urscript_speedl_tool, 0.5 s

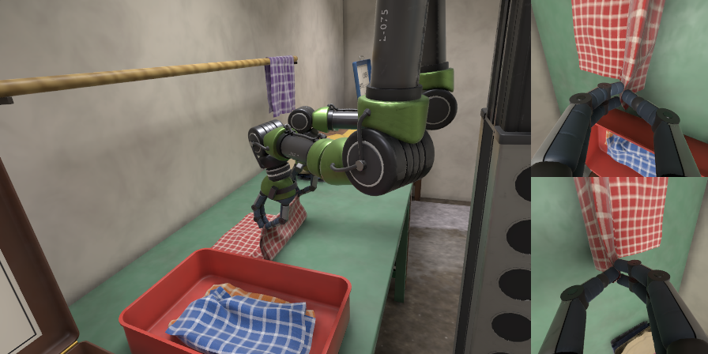R 65 404 985, -38 90 20, -80 -43 42, 0, tips 0 -9 144, 12 2 145, -12 1 145. L -40 404 785, -38 90 20, 80 43 -42, 0, tips 0 12 145, 12 -2 146, -12 -4 145. Base. Camera 521, -3 33 94, 100 10 0

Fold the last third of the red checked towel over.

speedl(in_tool([0.000, 0.066, 0.001, -0.08, 0.01, 0.00]), a=5) # right
rq_move(255) # right
set_thumb([0.000, 0.000, 0.000]) # right
set_index([0.000, 0.000, 0.000]) # right
set_middle([0.000, 0.000, 0.000]) # right
speedl(in_tool([-0.001, -0.066, 0.000, 0.07, 0.00, 0.00]), a=5) # left
rq_move(255) # left
set_thumb([0.000, 0.000, 0.000]) # left
set_index([0.000, 0.000, 0.000]) # left
set_middle([0.000, 0.000, 0.000]) # left
set_base([0.000, 0.000, 0.000])
